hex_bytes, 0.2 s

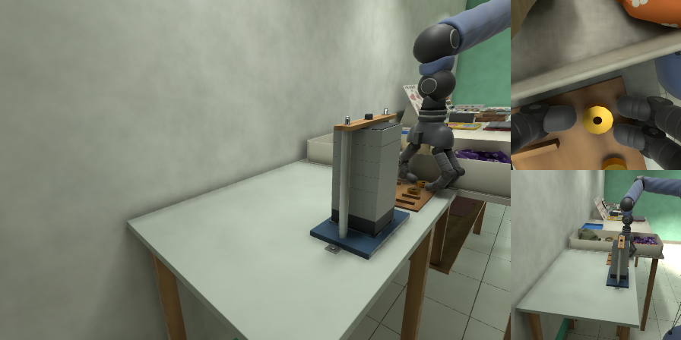R 444 276 668, -1 100 0, 38 0 -93, 36, tips 0 -30 159, 15 28 160, -15 29 160. Camera 286, -2 29 96, 100 6 0

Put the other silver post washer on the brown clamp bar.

80080A80F800800800D3280084F7FF8007C58018007C8801
